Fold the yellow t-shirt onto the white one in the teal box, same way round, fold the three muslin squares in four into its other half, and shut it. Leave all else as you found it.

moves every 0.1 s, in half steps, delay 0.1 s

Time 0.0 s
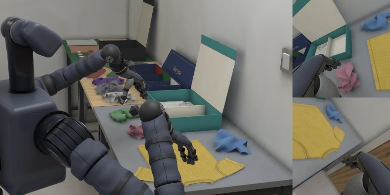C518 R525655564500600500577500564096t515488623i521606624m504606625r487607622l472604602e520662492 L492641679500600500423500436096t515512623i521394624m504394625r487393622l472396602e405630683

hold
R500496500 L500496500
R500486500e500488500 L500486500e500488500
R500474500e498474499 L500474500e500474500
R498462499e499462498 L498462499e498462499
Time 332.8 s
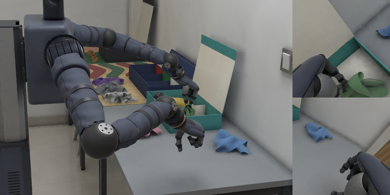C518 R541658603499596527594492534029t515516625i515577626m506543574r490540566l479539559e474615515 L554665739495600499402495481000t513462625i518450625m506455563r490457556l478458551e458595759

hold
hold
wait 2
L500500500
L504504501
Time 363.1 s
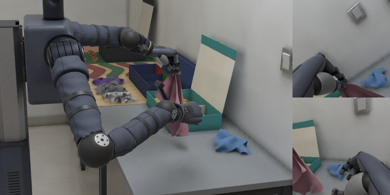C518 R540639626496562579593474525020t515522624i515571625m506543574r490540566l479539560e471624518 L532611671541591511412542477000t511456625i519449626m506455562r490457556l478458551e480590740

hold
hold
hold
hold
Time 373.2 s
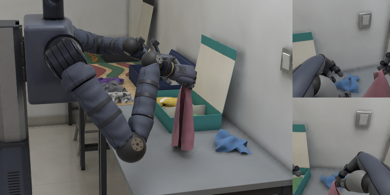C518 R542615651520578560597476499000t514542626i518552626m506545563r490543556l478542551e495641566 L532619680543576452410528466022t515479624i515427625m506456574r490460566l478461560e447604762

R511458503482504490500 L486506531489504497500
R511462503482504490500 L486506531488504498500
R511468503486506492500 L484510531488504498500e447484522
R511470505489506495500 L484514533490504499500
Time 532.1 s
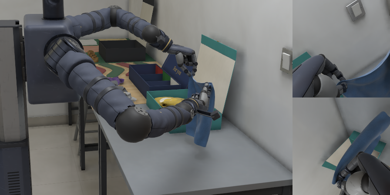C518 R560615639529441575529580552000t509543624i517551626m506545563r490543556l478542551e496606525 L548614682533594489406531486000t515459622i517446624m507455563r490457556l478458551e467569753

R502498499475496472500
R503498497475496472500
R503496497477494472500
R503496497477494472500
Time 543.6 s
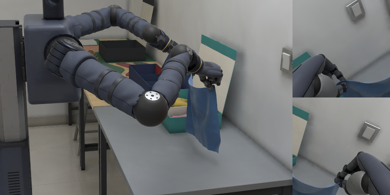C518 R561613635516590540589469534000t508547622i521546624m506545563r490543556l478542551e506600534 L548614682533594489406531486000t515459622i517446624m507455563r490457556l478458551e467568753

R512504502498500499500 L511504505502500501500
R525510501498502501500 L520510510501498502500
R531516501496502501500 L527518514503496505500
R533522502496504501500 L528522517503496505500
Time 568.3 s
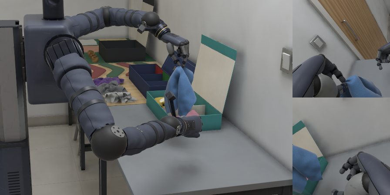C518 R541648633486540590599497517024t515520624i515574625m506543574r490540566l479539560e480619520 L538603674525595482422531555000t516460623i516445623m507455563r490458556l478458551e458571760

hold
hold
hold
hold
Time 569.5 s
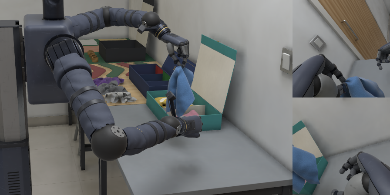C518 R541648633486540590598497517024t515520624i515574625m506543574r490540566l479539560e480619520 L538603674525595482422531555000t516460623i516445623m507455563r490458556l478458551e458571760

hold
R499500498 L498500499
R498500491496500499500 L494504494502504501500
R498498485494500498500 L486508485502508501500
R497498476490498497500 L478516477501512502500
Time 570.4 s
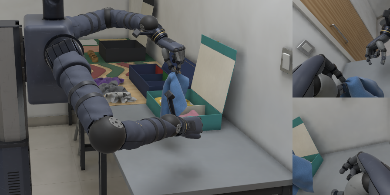C518 R540648624486550585598495519024t515520624i515574625m506543574r490540566l479539560e479610514 L531610667520596482431527567000t516460623i516445623m507455563r490458556l478458551e460572759

R496500472489498497500 L478530475503518503500
R494502473487498496500 L480532475503518505500
R495500474487496496500 L484534476505518506500
R495500475489496497500 L488534478505516504500
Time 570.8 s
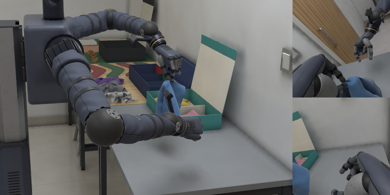C518 R539648618486558580598495521024t515520624i515574625m506543574r490540566l479539560e477603511 L526616661514597482440523577000t516460623i516445623m507455563r490458556l478458551e464574757

R497500476489498497500 L489534480503514503500
R495502475489498497500 L491538481505510504500
R496502478488496498500 L493542481505506504500
R496504480488496498500 L493544481505504504500
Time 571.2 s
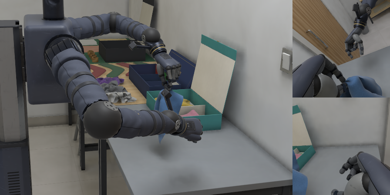C518 R538649613486565575597494524024t515520624i515574625m506543574r490540566l479539560e476598509 L524625657511598485446518582000t516460623i516445623m507455563r490458556l478458551e467577754

R495504484489496497500 L496544484507504504500
R495504488490498497500 L505536489508502502500e520504483
R496504493490500497500 L514530494506500500500e519500485
R495502494490500497500 L529524500505500497500
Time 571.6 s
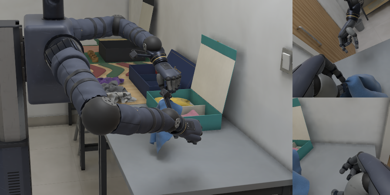C518 R538650610486571569597494525024t515520624i515574625m506543574r490540566l479539560e475596508 L525633655509599490447513584000t516460623i516445623m507455563r490458556l478458551e472579750

R497502495488500498500 L541524504505500497500
R497504497488500498500 L546522506505498497500
R496504499490500497500 L546520508505498497500
R496504501492500498500 L544518507507500496500
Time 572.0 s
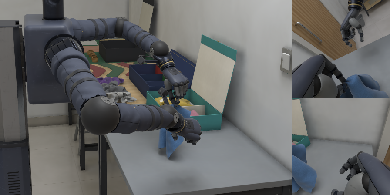C518 R537651609487576563596495526024t515520624i515574625m506543574r490540566l479539560e475596508 L534638656510599493446511584000t516460623i516445623m507455563r490458556l478458551e475581747

R496504501490502499500 L541516508507500496500
R494506500490502499500 L541516508506500495500
R496506501490500499500 L541516508506498495500
R498508501492500500500 L539516508506498495500
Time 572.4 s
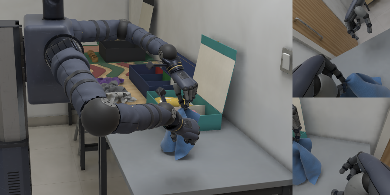C518 R536653609488581558597496525024t515520624i515574625m506543574r490540566l479539560e475597508 L543641658513599498446508584000t516460623i516445623m507455563r490458556l478458551e479583743

R498506501492500500500 L539518508506500495500e514504481
R498508501492500500500 L538522507506500495500e514502481
R499508502492500498500 L537524509506500495500
R499508504492500498500 L534526510505500497500
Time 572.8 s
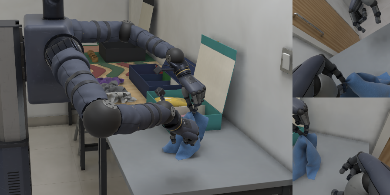C518 R536654609489584553597496525024t515520624i515574625m506543574r490540566l479539560e476599509 L552646660516599502447506584000t516460623i516445623m507455563r490458556l478458551e482584738

R499506504492500500500 L534528510506498495500
R499508504492500500500 L531530507506498495500
R499508504494500500500t500504500i500496500 L531530507506500495500
R498508506494500500500t500505500 L531532507506500495500
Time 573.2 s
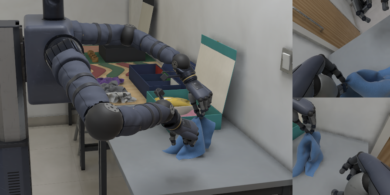C518 R536656609490587548597497526023t515520624i515573625m506543574r490540566l479539560e478601510 L559652662518598506446504584000t516460623i516445623m507455563r490458556l478458551e484587734

R498508506492500500500t500501500i500499500 L531532507506500495500
R498508506492500498500t500505499i500496499m500500499r500500499l500501499 L531532507
R499510504494500498500t500501500i500498500m499500500r500501500l500501500 L531532509503500497500
R496510505494500498500t500504499i500496499m500500499r500500499 L531532509503500497500
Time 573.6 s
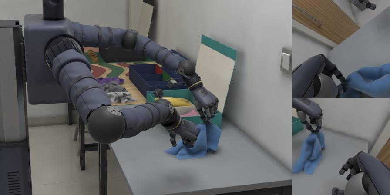C518 R535658610490589544597498526016t515525624i515569625m506543574r490540566l478539559e479604512 L566659663520598509446503584000t516460623i516445623m507455563r490458556l478458551e486592730

R498510506494500498500t501508498i501491498m500500497r500500497l501500498 L529532507505500497500
R498510506494500498500t500501500i500499500m500500501r500500501l501500500 L529534507505500497500
R498508506494500498500t500504500i500497500m500501500r500500499l500500499 L529536507505500497500
R498508506494500498500t499495502i499505502m500500502r500500502l500500501 L527536506503500497500
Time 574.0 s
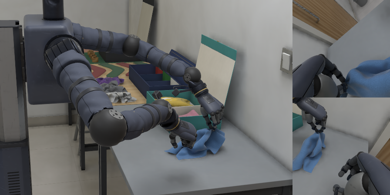C518 R535660611491591540597498526011t516529623i516566624m506543573r490540565l479539559e480606513 L572667665521597513446501584000t516460623i516445623m507455563r490458556l478458551e488597723

R498510506494500498500m500500501 L525534506503500497500
R498508506 L521526506503498497500
R498506506496500499500t500498500i500501500 L515520505
L508510502502500499500
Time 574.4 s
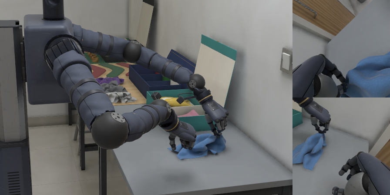C518 R535662612492593537597498526016t515525625i515569626m506543574r490540566l479539559e481609515 L577672666523596514446500584000t516460623i516445623m507455563r490458556l478458551e489602718

L502504501
L499500502501500498500
hold
hold
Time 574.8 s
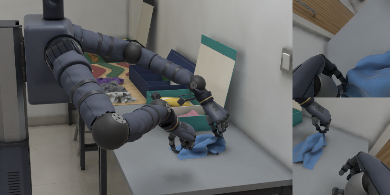C518 R535662612492593536597498526017t515524625i515569626m506543574r490540566l479539559e481609515 L577673666524596515446500584000t516460623i516445623m507455563r490458556l478458551e489602718

hold
L502498501e503492497
L504494501t500498499i500503499m500500502r500500502l500501501
L504492499t499508501i499493501m500500504r500501503l501501503
Lt500515502i499487502m500502508r500502508l501503506
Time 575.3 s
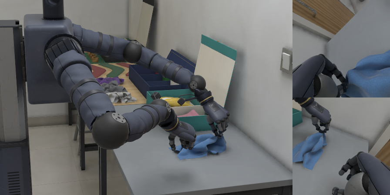C518 R535662612492593536597498526017t515524625i515569626m506543574r490540566l479539559e481609515 L578672667524596515446500584000t516460622i516445623m507455564r490458557l478459552e489601717

L502496501t500515502i499486502m499501508r500501505l501502507
L503494503t500509501i499492501
Lr500500502
L500498500m500500502l500500501
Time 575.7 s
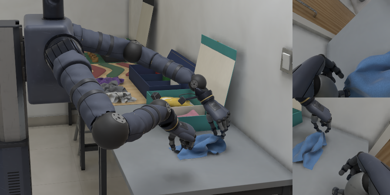C518 R535662612492593536597498526017t515524625i515569626m506543574r490540566l479539559e481609515 L578671667524596515446500584016t515475624i515431625m506457573r490459563l479461559e489601717

Lr500500502
Lr500500502
L500498500
R499502502 L498486501497494503500
R500504506 L493472504494488506500
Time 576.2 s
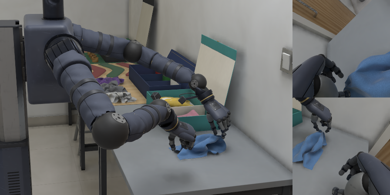C518 R535662612492593536597498526017t515524625i515569626m506543574r490540566l479539559e481609515 L578671667523596515446500584017t515476624i515431625m506457574r490459566l479461559e489600717

R503506511 L487460509491482508500
R504506514 L481456509489476509500
R504506516 L476466511488472511500
R501504517 L471482512488472511500
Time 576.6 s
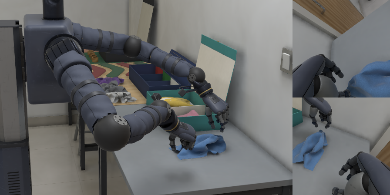C518 R535664615492593536597498526017t515524625i515569626m506543574r490540566l479539559e482612517 L575663668516598511434502575017t515476624i515431625m506457574r490459566l479461559e488594724

R504504516 L469490513487472509500e487476536
R505504516 L468490515487470509500
R505504516 L464492516487470509500
R504502516 L461494517487472509500
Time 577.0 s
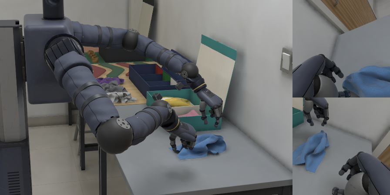C518 R536665618492593536597498526017t515524625i515569626m506543574r490540566l479539559e484615520 L568661671507600504419503559017t515476624i515431625m506457574r490459566l479461559e485589732

R503502518 L459496517487472509500
R504504520499498502500 L457498516487470509500
R504504520 L458498514487470509500
R505504518t500501500i500499500 L459498513487472509500t500498500i500502500
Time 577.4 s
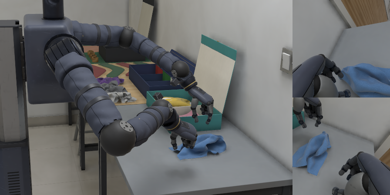C518 R537665622491593536596499527017t515524625i515569626m506543574r490540566l479539559e486618524 L559660674502600496408503540017t515476624i515431625m506457574r490459566l479461559e479589740

R504506520 L459500511488472507500t500499500i500501500
R506506521501498498500 L459504511486472504500
R508506523 L462508509487470502500e473518525
R508506523500498500500 L462514509487470502500e472520525
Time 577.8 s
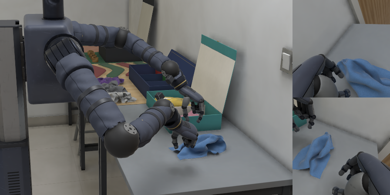C518 R538666626491593536596498528016t515525625i515569626m506543574r490540566l479539559e488621527 L550660676500599486402503519016t515475624i515431626m506457574r490459566l479461559e473593747

R507508525 L460518507487472502500
R507508525500498500500 L458522506485472500500
R506508527 L459526504485470500500
R509508526500498500500 L461528505487472500500
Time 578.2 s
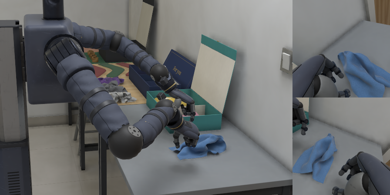C518 R540668632491593536596498529016t515525625i515569626m506543574r490540566l479539559e491624532 L542664677504597476400503497016t515475624i515431626m506457574r490459566l479461559e466600751

R508508521500498500500 L468522503489478501500
R505506516 L477516501491484502500
L487510500496490501500
hold
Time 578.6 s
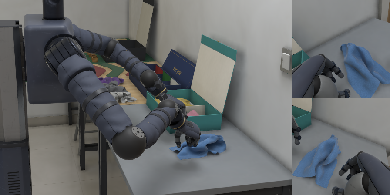C518 R541670636490593536595499530016t515525625i515569626m506543574r490540566l479539559e492626536 L536668678507595470402502482016t515475624i515431626m506457574r490459566l479461559e462606753

R500500500
hold
R501502502t500501500i500498500 L501502498t500499500i500501500
R503508511502498501500t500506499i500494499m500500499r500500499 L498510491498498499500t500495499i500506499m500500499r500500499
R504516520502496501500t500501500i500498500m500500501r499500500 L496520484496492499500t500499500i500501500m500499500r499500500
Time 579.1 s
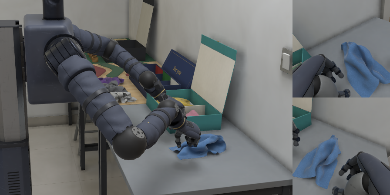C518 R542670636490593536595498530014t515526624i515568626m506543574r490540566l479539559e493626536 L536669677508595470402502481015t515474624i515432626m506457574r490459566l479461559e462606752

R506528529504494501500m500500501r500500501 L494534477492488498500i500501500e503530482
R509538534504492501500r500500501 L494544473490484497500i500499500m500500501
R506548529504492501500 L495552475490484497500
R506548523504494499500 L496552480492486498500
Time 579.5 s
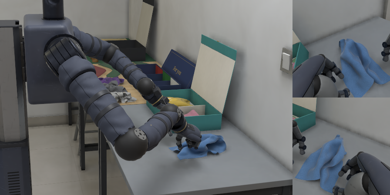C518 R543677643487592538594499535013t515527624i516566626m506543575r490540566l479539559e494630542 L535677672512593465404502472013t515473624i515433625m506456574r490459566l479461559e462615748

R502542515502496501500 L496544486494488498500
R500530508500498500500 L497532491496492499500
R501516502 L499516498
R499506502
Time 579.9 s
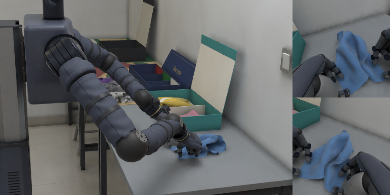C518 R543685646486591538593498537013t515527625i516566626m506543575r490540566l479539559e494632545 L534685670515592463406501465013t515473624i515433625m506457575r490459566l479461560e461621744

L500500500
hold
hold
R500504500 L500502500
R500506500 L500506500
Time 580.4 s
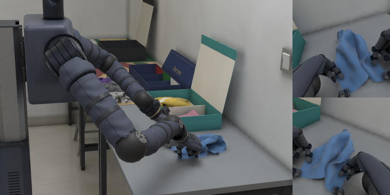C518 R543685646486591539593498537013t515527625i516566626m506543575r490540566l479539559e493632545 L534685670516591463406502465013t515473624i515433625m506457575r490459566l479461560e461621744

R500508500 L500508500
R500508500 L500510500
hold
L500508500
R500508500 Lt499501500
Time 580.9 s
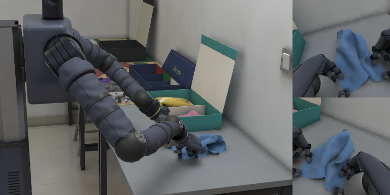C518 R543685646486591539593498537013t515527624i516566626m506543575r490540566l479539559e493632545 L534685670516591463406502465013t516473624i515433625m506457575r490459566l479461560e460621744

Rt500501500i500499500 Lt499499500i500502500
Rt500505499i500494499m500500499r500500499 Lt499495499i500504499m500500499r500500499
Rt500510498i501489497m500500497r500500497l500500498 Lt500490498i501509498m500500497r500500497l500500498
Rt501515496i502486495 L502506501t501486496i502512496l501500497
Rt500509498i501493498m500500497r500500497l501500497 Lt500488497i501510497m500500497r500500497
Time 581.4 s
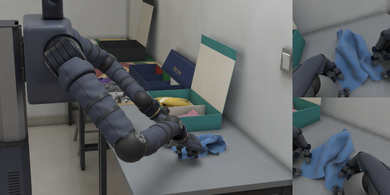C518 R543686646486591539593498537003t516533623i516558624m506543572r490540565l479539558e493633545 L534686669515591463406501465004t516467623i516440624m506457572r490460564l479461558e460621744

Rt500506498i501496499m500500497r500500497 Lt500493498m500500497r500500497l501499497
R500500500t499504499i500498500m500500497r500500497l501501498 Lm500500497r500500497
Rt499505499i500497499m500500497r500500497l500500498 Lt500496500i501503500m500500497r500500497l500500498
Ri500496499m500500497r500500497l500500498 Lt500496499m500500497r500499497l500500498
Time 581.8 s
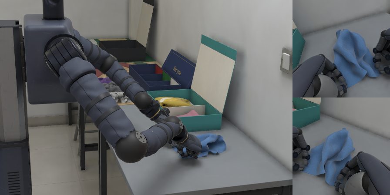C518 R543686646486591539593498537000t516540621i517553622m506543569r490540561l479540555e493633545 L534686670516592463406502465000t516459621i517446622m506456569r490460561l479460555e460622744

Rt500505499m500500497l500500498 Lt500496499i501504499m500500497l500499498
Ri501495499m500500497r500501497l500501498 Lt500495498i500506498m500500497r500499497l500499498
R500498500t499491503i499510503m500500508r500502506l500499506 L500498500t499511503i498491503m500500508r500501508l500501507
R500492500r500500508 L500492500r500501508
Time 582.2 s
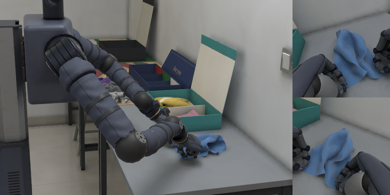C518 R543686646486591539593498537000t516541622i517552623m507543566r490540558l479540553e493633545 L534686670516592463406502465000t516458621i517447623m507456565r490459558l478460553e460622744

R500488500t499488502i498511502 L502486501t499513503i499488502
R501484498t500484500i499514500 L503484503t499517501i499485500
R502484499t500483500i499516500 L505486506500498500500t499516500i499484500
R508488502 L512490508500496500500
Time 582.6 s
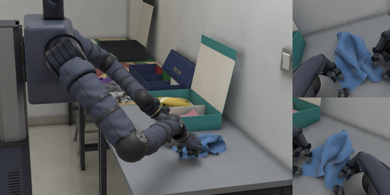C518 R543683645486591538593498537017t515524624i515569625m507543574r490540566l479539559e494631544 L535683670516591463407502464019t515477625i515430625m507456574r490460566l478461560e461620745

R511494503 L522494511500496500500t500505500i500495500
R511498503 L524496511500496500500
R510500503 L519498508
L510498503
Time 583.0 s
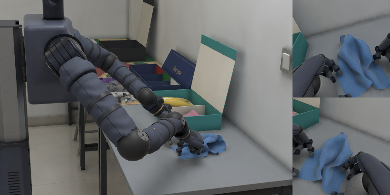C518 R546682646486591539593498537031t515515624i515578625m506543574r490540566l479539560e495631545 L539682672517592463408502462031t515485624i515422625m507456574r490460566l478461560e462620744

hold
hold
R500500500t500502500i500499500 L499502502
R504504501t500504500i500496500r500500499 L500508500
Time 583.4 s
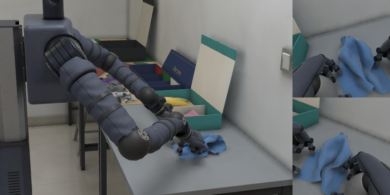C518 R546682646486591539593498537030t515515624i515578625m506543574r490540566l479539560e495631546 L540682672517591463408502462031t515485625i515422625m507456574r490460566l478461560e462620744

R508510502t500509499i501492499m500500498r500500498l500500498 L498514499500498500500
R508514502t500501500i500499500m499500500r499500500l501500500 L497514497
R508514502i500503500r500500501l500500501 L496514499
R504508501m500500501r500500501 L498508499498500499500
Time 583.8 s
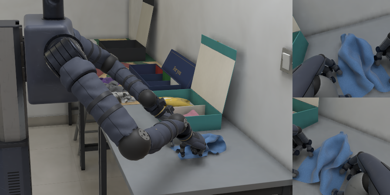C518 R548685647486591539593498537025t515519624i515575625m506543574r490540566l479539559e496631547 L539685672517591463408502461031t515485625i515422625m507456574r490460566l478461560e461621743

hold
hold
R500500500 L500502500
R500504500 L500504500
R500506500 L500508500
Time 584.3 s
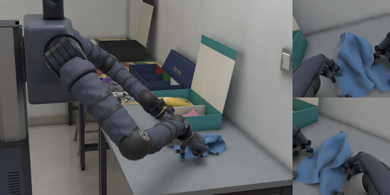C518 R548685647486591539593498537027t515518624i515577625m506543574r490540566l478539560e496632547 L539685672517591463408501461031t515485625i515422625m507456574r490460566l478461560e461622744

R500508500 L500510500
R500510500
hold
R499512502498500499500 Lt500501500
Rt499499500 L500510500
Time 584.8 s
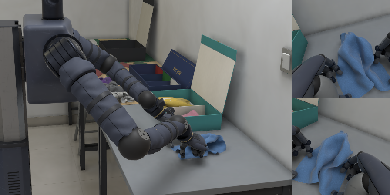C518 R548685646486591539593498537027t516518624i515577625m506543574r490540566l478539560e496632547 L539685672517591462408501461030t515484624i515422625m507456574r490460566l478461560e461622744

R499510502t499502500i500497500 Lt500497500i500503500
Rt499505500i500496500l501500499 Lt500494500i500505500m500500499l501500499
Rt500510499i501492499m500500497r500500498l501500498 Lt500488499i501510499m500500497r500500497l501500497
R500510500t500516498i501488498r500500497l501500497 Lt501483498i502514498
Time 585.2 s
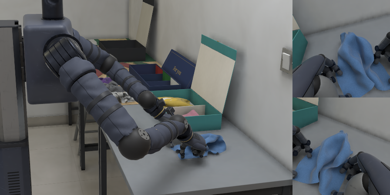C518 R548685647486592538593498537025t516518624i515573625m506543574r490540566l479539559e496632547 L539685672517591462408501461027t516483624i515425625m507456574r490460566l479461559e461622744

Rt500512498i501492499m500500497r500500497 L504510501t500484497i501512497m500500497r500500497l501500497
Rt499512498i500492499m500500497r500500497l501500497 Lt499488498i500508498m500500497r500500497l501499497
Rt497492502i499507502m500500502r500500502l500500502 L501508502t498496500i499502500m500500497
Rt497489502m500500502r500501503l500500502 L501508502t498501501i499498501m500500497r500500497l500500498
